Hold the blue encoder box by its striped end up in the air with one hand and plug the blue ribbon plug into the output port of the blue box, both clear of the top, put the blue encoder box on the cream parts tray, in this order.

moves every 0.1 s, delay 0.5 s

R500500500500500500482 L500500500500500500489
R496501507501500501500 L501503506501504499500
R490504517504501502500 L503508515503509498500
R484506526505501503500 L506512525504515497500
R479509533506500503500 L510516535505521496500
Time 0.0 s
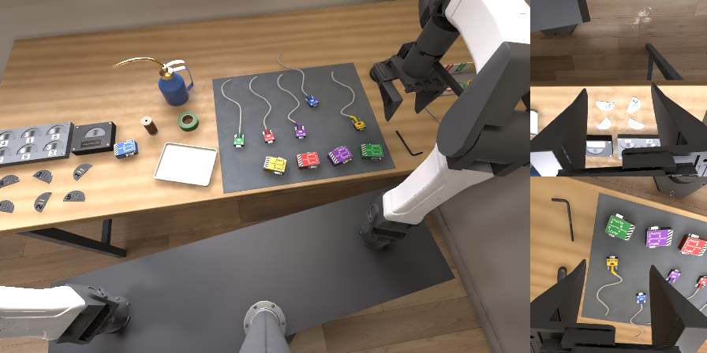C566 R582624348500600498404499473075 L364623271500600499404500471075

R474510540507498503500 L512516544506525496500
R471510541508498504500 L512514550506528497500
R469510541508497504500 L512512552507529497500
R468511541508497504500 L512510553507529498500
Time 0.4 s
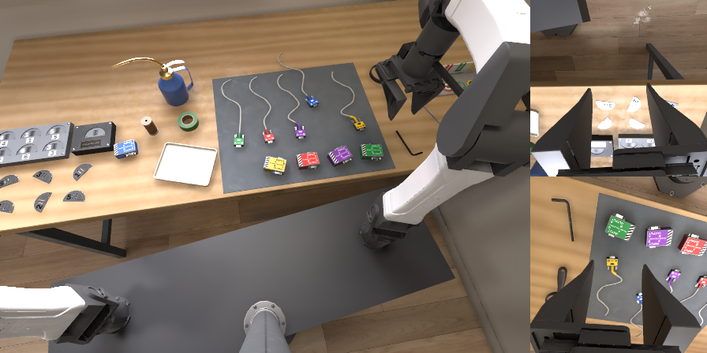C566 R582624348500600498404499473057 L365624272500600499404500473064

R468512541508497504500 L512508554508529498500
R468513542508497504500 L512506555509529499500
R468512542508497504500 L513506555509530499500
R468511542508497504500 L514508554508530498500
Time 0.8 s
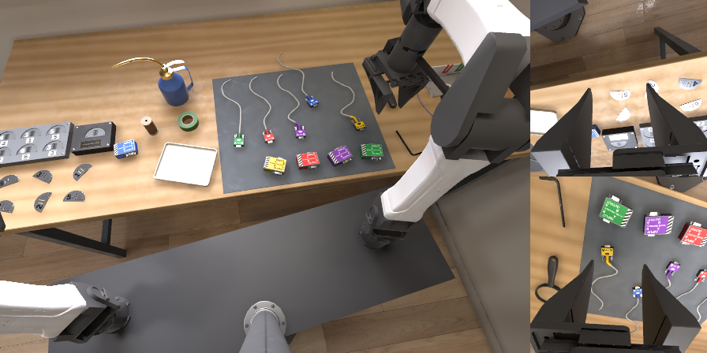C566 R576626356498600500405499470057 L369626283502600502400503495064

R468511541508497504500 L515510554508530498500
R468511540507497504500 L515511554507530497500
R468512540507496504500 L516512554508531497500
R468513540507496504500 L516511554508531497500
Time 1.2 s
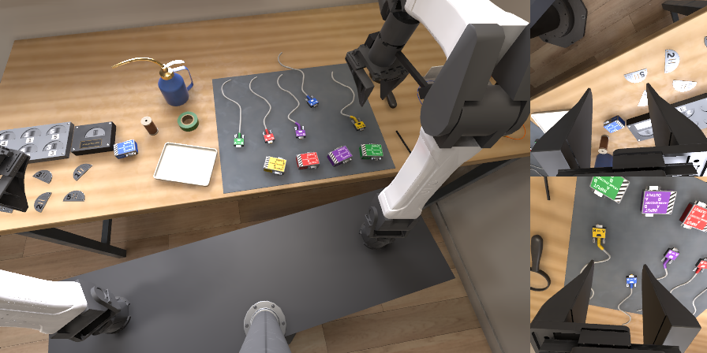C566 R568630364497600504406498465057 L374628296506600505402505521064

R468515539507496504500 L515511553508531497500
R467517538506496504500 L515511552508531497500
R468519537506497504500 L516513553508531497500
R469520536506497504500 L517515553507531497500
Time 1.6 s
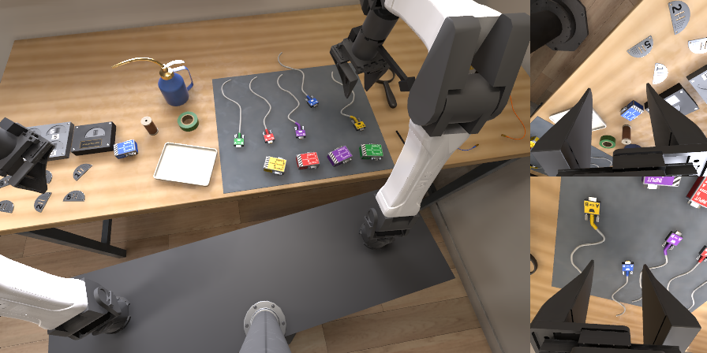C566 R561633373495599509408499461057 L379631309510599507412506547064

R469521535507497504500 L518517554507531497500
R470521534507497504500 L520520554507531497500
R469523535507496504500 L520522553507531497500
R470525536507496504500 L520524552507531497500
